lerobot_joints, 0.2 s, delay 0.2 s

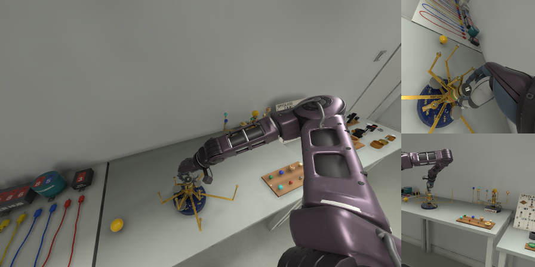R joints 109 51 -132 123 64 -27 32, 430 -104 155, -1 0 -100, 60 80 -1, 20, tips 13 17 104, 13 62 105, 5 37 56, -8 34 49, -19 34 44. Torso joints 702. Base. Camera 130 -36 634, 72 -29 -63, -38 -93 0
{"j1.pos": 108.9, "j2.pos": 50.9, "j3.pos": -132.2, "j4.pos": 123.5, "j5.pos": 63.7, "j6.pos": -27.1, "j7.pos": 32.3, "grip.pos": 25, "thumb_x.pos": 12.7, "thumb_y.pos": 16.7, "thumb_z.pos": 104.3, "index_x.pos": 13.4, "index_y.pos": 61.9, "index_z.pos": 105.1, "middle_x.pos": 5.2, "middle_y.pos": 36.6, "middle_z.pos": 55.8, "ring_x.pos": -8.4, "ring_y.pos": 34.0, "ring_z.pos": 49.5, "little_x.pos": -18.8, "little_y.pos": 34.3, "little_z.pos": 44.3, "t1.pos": 701.9, "forward.pos": 0.0, "left.pos": 0.0, "turn_left.pos": 0.0}

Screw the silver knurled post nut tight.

{"j1.pos": 105.9, "j2.pos": 50.1, "j3.pos": -128.4, "j4.pos": 113.5, "j5.pos": 110.4, "j6.pos": -28.3, "j7.pos": -32.1, "grip.pos": 26, "thumb_x.pos": 12.8, "thumb_y.pos": 16.3, "thumb_z.pos": 104.3, "index_x.pos": 12.6, "index_y.pos": 62.5, "index_z.pos": 105.1, "middle_x.pos": 5.2, "middle_y.pos": 37.1, "middle_z.pos": 61.8, "ring_x.pos": -8.4, "ring_y.pos": 34.0, "ring_z.pos": 54.5, "little_x.pos": -17.7, "little_y.pos": 33.3, "little_z.pos": 47.8, "t1.pos": 703.5, "forward.pos": 0.2, "left.pos": -0.2, "turn_left.pos": 0.0}
